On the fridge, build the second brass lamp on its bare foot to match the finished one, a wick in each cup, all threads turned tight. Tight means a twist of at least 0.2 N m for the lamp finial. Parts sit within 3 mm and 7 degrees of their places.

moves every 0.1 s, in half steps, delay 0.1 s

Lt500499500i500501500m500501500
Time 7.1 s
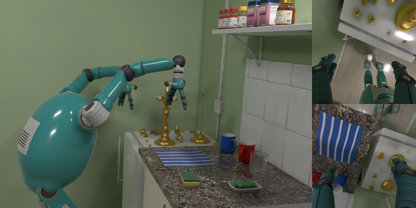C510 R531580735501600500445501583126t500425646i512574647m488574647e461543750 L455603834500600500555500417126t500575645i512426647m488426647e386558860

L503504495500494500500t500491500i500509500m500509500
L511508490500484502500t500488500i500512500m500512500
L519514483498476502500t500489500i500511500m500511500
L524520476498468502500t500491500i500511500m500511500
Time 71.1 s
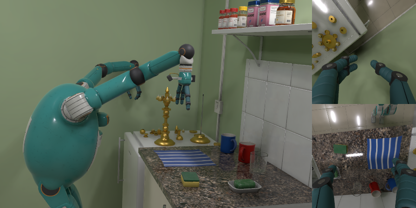C510 R533565647501600499485501599126t500425646i512574647m488574647e479540687 L470598894502600504413500549030t500524646i512477647m488477647e416548840

B514486443
B515484436
B516482430
B517481426
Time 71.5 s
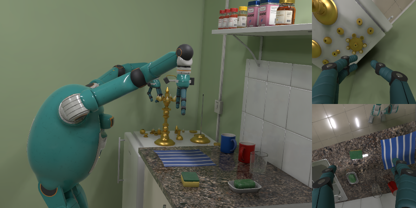C510 R526565615501600499504501600126t500425646i512574647m488574647e481540664 L513598870503600503424500565030t500524646i512477647m488477647e449548827

B517481424
B517481423
B517481424
B517481427
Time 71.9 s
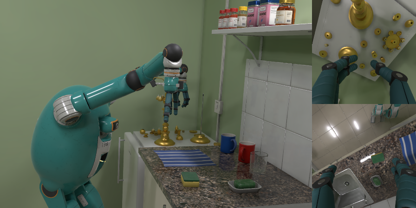C510 R510565579500600499528501596126t500425646i512574647m488574647e478540638 L556598830503600502441500581030t500524646i512477647m488477647e485548803

B516483431
B514485437
B512486445
B511488455
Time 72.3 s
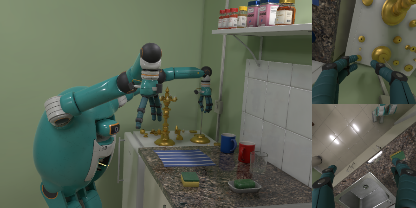C510 R491565553500600499546500589126t500425646i512574647m488574647e470540617 L585598790503600502458500591030t500524646i512477647m488477647e509548778

B509491465
B506495475
B503497486
hold
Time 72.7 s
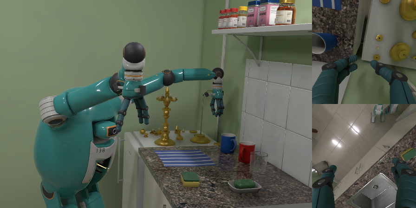C510 R481565543500600499553500585126t500425646i512574647m488574647e466540608 L594598772504600502465500594030t500524646i512477647m488477647e518548766

hold
hold
hold
hold
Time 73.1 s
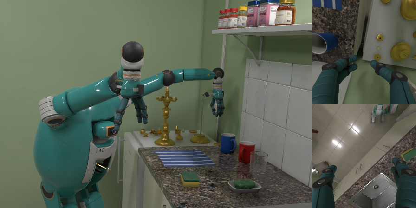C510 R481565544500600499553501585126t500425646i512574647m488574647e466540609 L594598772504600501465500594030t500524646i512477647m488477647e517548766

hold
hold
L486516514500498500500
L472536529502496498500
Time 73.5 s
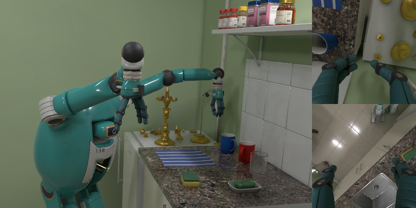C510 R481565543500600499553501585126t500425646i512574647m488574647e466540608 L593600773504600502465500594030t500524646i512477647m488477647e516548768

L465554544502494498500
L466566550
L476578551500496500500
L491584546
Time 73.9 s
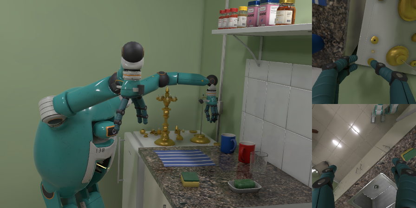C510 R481565544500600499553501585126t500425646i512574647m488574647e466540608 L586614784505600503462500592030t500524646i512477647m488477647e509553778

L505588544498498502500
L513588541499496504500
L512590539499492504500
L512588535498490502500
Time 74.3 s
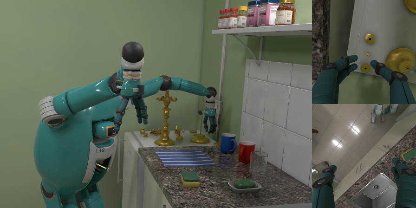C510 R481565543500600499553501585126t500425646i512574647m488574647e466540608 L588634793502600502458499591030t500524646i512477647m488477647e516559773

L508572527500490502500
L505550517500490502500
L502526510
hold
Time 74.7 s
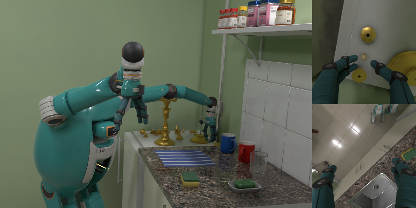C510 R481565544500600499553501585126t500425646i512574647m488574647e466540608 L589645797500600502452499588030t500524646i512477647m488477647e522569769

L500500500
hold
L500504500
L500522500
L500540500
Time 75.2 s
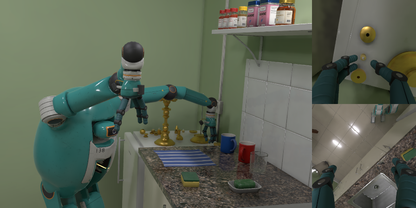C510 R481565543500600499553501585126t500425646i512574647m488574647e466540608 L589646797500600502453499588030t500524646i512477647m488477647e522570768

L500538500
L500524500
L500510500
hold
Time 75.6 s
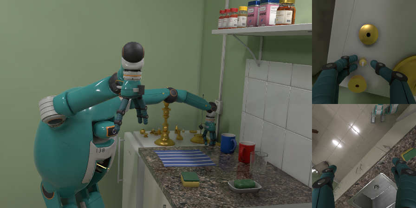C510 R481565544500600499553501585126t500425646i512574647m488574647e466540608 L589653797500600502453498588030t500524646i512477647m488477647e523574768

hold
Lt500495500i500505500m500505500
Lt500494500i500506500m500506500
Lt500494500
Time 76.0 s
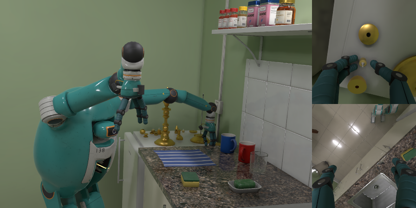C510 R481565544500600499553501585126t500425646i512574647m488574647e466540608 L589653798500600502453498588023t500521646i512480647m488480647e523574768

Lt500494500i500506500m500506500
Lt500494500i500506500m500506500
Lt500494500i500506500m500506500
Lt500494500i500506500m500506500
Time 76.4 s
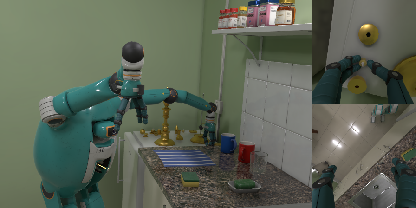C510 R481565544500600499553501585126t500425646i512574647m488574647e466540608 L589653798500600502453498588011t500514646i512486647m488486647e523574768

Lt500498499i500502499m500502499
Lt500495498i500504498m500504498
Lt500492496i500506497m500506497
Lt500490495i500507497m500508497
hold
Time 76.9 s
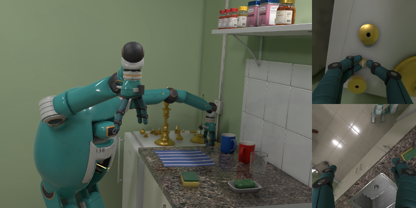C510 R481565544500600499553501585126t500425646i512574647m488574647e466540608 L589653798500600502453498588009t500513646i512488647m488487647e523574768

Lt500491496
Li500507497
hold
L500496500
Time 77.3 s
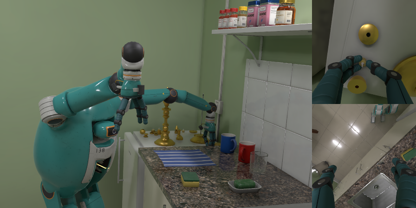C510 R481565544500600499553501585126t500425646i512574647m488574647e466540608 L589653798500600502453498588008t500512645i512488647m488487647e523574768

L499476496
L500452490500504500500
L500428478500510500500
L501416467500514500500
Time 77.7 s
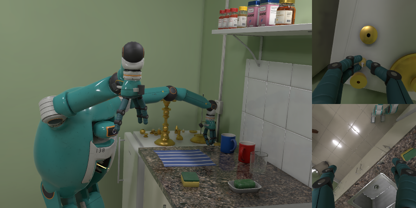C510 R481565544500600499553501585126t500425646i512574647m488574647e466540608 L589646796500600502455498589008t500512645i512488646m488487647e520566770

L502412459500518500500
L501414457500518500500
L501414455500518500500
L501414455500520500500
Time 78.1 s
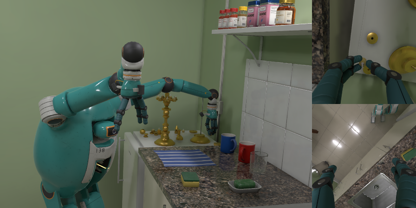C510 R481565543500600499553501585126t500425646i512574647m488574647e466540608 L589627787501600502466499594008t500512645i512488646m488487647e515556773

L501416455500520500500
L501416455498520500500
L501414453500520500500
L501418455500518500500
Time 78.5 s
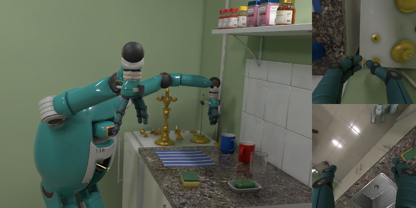C510 R481565544500600499553501585126t500425646i512574647m488574647e466540608 L589608777502600501481499598008t500512645i512488646m488487647e513551772

L502434463500514500500
L502452475500512500500
L500476488
hold
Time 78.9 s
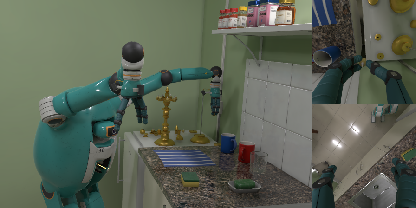C510 R481565543500600499553501585126t500425646i512574647m488574647e466540608 L590594770503600501492499600008t500512645i512488646m488487647e514548770

L500500500
hold
B499501501
B495505504
B486512510
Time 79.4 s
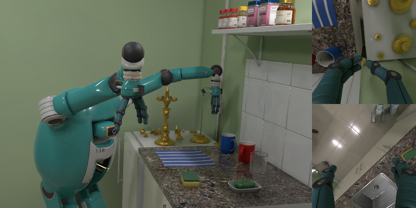C510 R481565544500600499553501585126t500425646i512574647m488574647e466540610 L589594770502600501492499600008t500512645i512488646m488487647e514548771

B477519516
B470525521
B466528524
Lt500492497i500507498m500509497 B465528524
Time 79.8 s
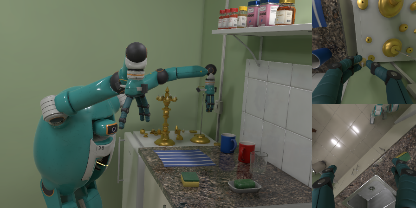C510 R483565561500600499548501588126t500425646i512574647m488574647e465540628 L580594793502600501486499599008t500512645i512488646m488487647e503548792

B469526521
B475521517
B484513512
B494505505
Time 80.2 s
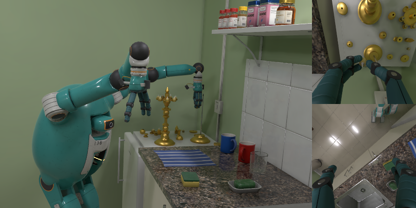C510 R485565582500600499543501590126t500425646i512574647m488574647e462540645 L566594819502600501480500598008t500513645i512488647m488488647e491548811

B499503502
B498508503
B494516507
B491522510
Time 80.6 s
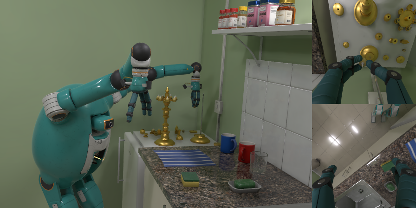C510 R486566584500600500542500591126t500425646i512574647m488574647e463540649 L566594822502600502479499598008t500513645i512488647m488488647e491548815

B489527513
B488531514
B487533514
B487533515
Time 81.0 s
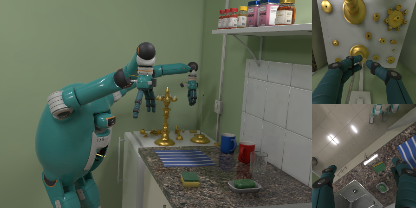C510 R492565602500600499538501592126t500425646i512574647m488574647e466540666 L561594843502600502475499597008t500513645i512488647m488488647e487548833

B487533515
B488532515
B489529513
B491524511
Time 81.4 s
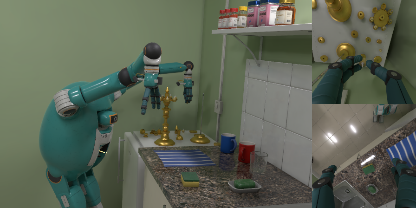C510 R497565622500600499534501594126t500425646i512574647m488574647e469540684 L556594866502600501471499596008t500513645i512488647m488488647e482548852

B493518508
B495513506
B497506503
hold
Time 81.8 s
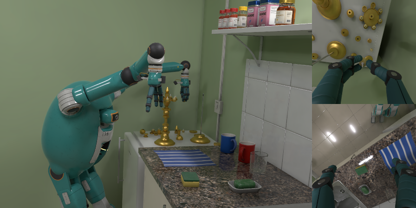C510 R500565632500600499532501595126t500425646i512574647m488574647e470540692 L553594877502600501469499595008t500513645i512488647m488488647e479548860

hold
hold
hold
hold
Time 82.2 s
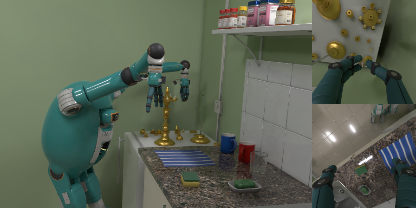C510 R500565631500600499532501595126t500425646i512574647m488574647e470540691 L553594876502600502469499595008t500513645i512488647m488488647e479548859

hold
hold
L498502498
L483518493500504500500
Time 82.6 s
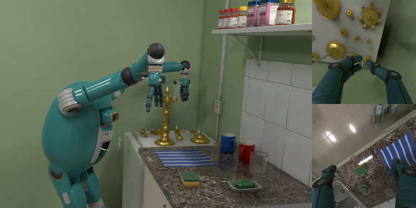C510 R500565631500600499532501595126t500425646i512574647m488574647e470540691 L552594877502600502469499595008t500513645i512488647m488488647e479548860

L465538485500508500500
L448556480500512500500
L437566474498514500500
L432572470498514500500
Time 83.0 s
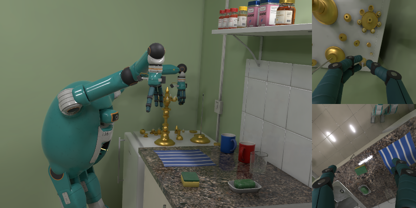C510 R500565632500600499532501595126t500425646i512574647m488574647e470540691 L544604873502600502475499597008t500513645i512488647m488488647e466552869

L432572470498516502500
L432572470498516502500
L433572472498516502500
L431572473498516500500e442528519
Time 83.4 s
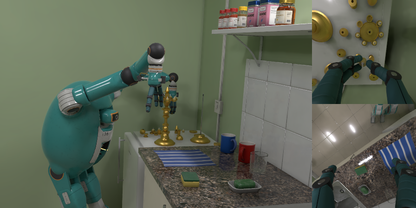C510 R500565632500600499532501595126t500425646i512574647m488574647e470540691 L528620867501600501487499599008t500513645i512488647m488488647e452558876

L431572473498516500500e444526515
L432572470498516500500e451522510
L435570472500514502500e457518507
L449556476500512502500
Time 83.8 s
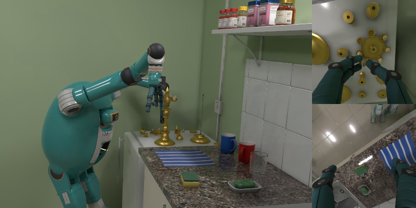C510 R500565632500600499532501595126t500425646i512574647m488574647e470541691 L513636860501600500499500600008t500513645i512488647m488488647e441563879

L463540484498508500500
L478520491498504500500
hold
hold
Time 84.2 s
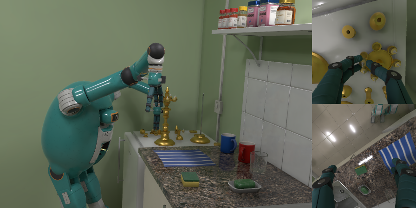C510 R500565632500600499532501595126t500425646i512574647m488574647e470540691 L506643857500600500505500600008t500513645i512488647m488488647e438563879

L502500502
L502504502
L500518500
L498530500e514486498
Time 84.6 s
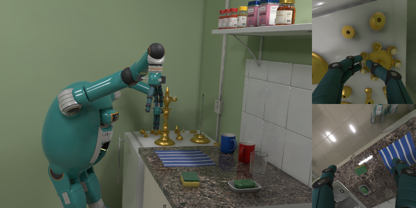C510 R500565632500600499532501595126t500425646i512574647m488574647e470541691 L506644857500600500505500600008t500513645i512488647m488488647e438563879

L500530502e516482497
L500522502e512488498
L500516500e508496499
L500510500t500494498i500505498m500506497e504498499
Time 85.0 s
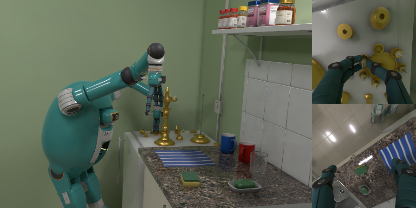C510 R500565632500600499532501595126t500425646i512574647m488574647e470540691 L506650858500600500504500600008t500513645i512488647m488488647e441560878

L500506500t500498499i500502499m500502499e504498499
Lt500501500i500499500m500499500
Lt500502500i500498500m500498500
Lt500503500i500496500m500496500
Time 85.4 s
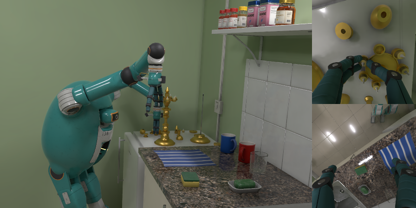C510 R500565632500600499532501595126t500425646i512574647m488574647e470540691 L506651858500600500504500600010t500515646i512488647m488487647e442560878

Lt500504500i500495500m500495500
Lt500508500i500490500m500491500
Lt500506500i500493500m500493500
Lm500496500
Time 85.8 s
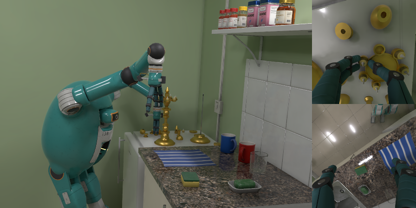C510 R500565632500600499532501595126t500425646i512574647m488574647e470540691 L506651858500600500504500600022t500520646i512481647m488481647e442560878

L502494500t500503500i500497500m500497500
L506472499
L519450503500496500500m500499500
L549446512500490500500
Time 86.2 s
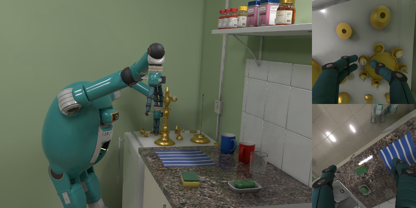C510 R500565632500600499532501595126t500425646i512574647m488574647e470540691 L507647858500600500504500600030t500524646i512477647m488477647e441560878

L578454522498482500500
L591464536498476500500
L593470548500474498500
L590476554500472498500
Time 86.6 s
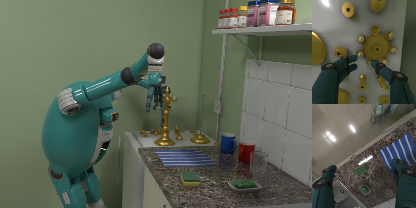C510 R500565632500600499532501595126t500425646i512574647m488574647e470540691 L524637864500600499489501599030t500524646i512477647m488477647e455557875

L586484557499470496500
L583500562503470491500
L578516568504470489500
L568534572506468485500
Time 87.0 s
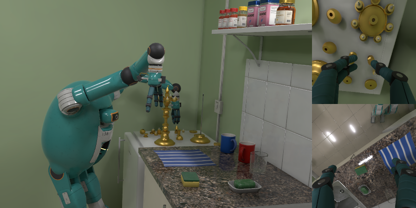C510 R500565632500600499532501595126t500425646i512574647m488574647e470540691 L543635877505600499467502595031t500524646i512477647m488477647e472555867

L556548568507470483500
L539544556508478485500
L527532540508484487500
L513516520
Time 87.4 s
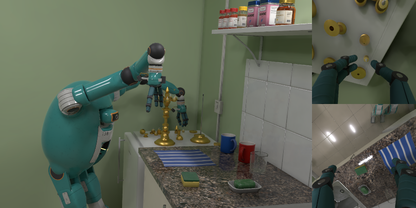C510 R500565632500600499532501595126t500425646i512574647m488574647e470540691 L555644890515599506450502587031t500524646i512477647m488477647e480560863

hold
hold
L498504500
L498524500
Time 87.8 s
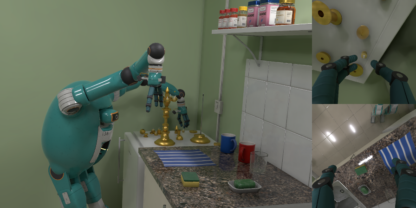C510 R500565632500600499532501595126t500425646i512574647m488574647e470540691 L556645892517598507448502586031t500524646i512477647m488477647e481561863

L498542500
L500538500
L502524500
L500510500
